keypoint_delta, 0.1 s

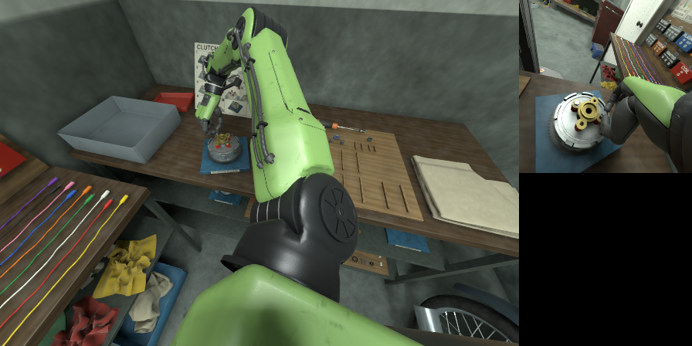R -168 430 530, 10 99 -5, -61 2 -79, 0, tips 17 35 106, 19 56 108, 7 44 67, -10 42 60. Base. Head -66 52. Camera 536, 0 79 61, 100 0 0

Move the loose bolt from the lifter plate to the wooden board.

R500498499497499497503499504t500501500i500497498m500500500r500500500 B500500500
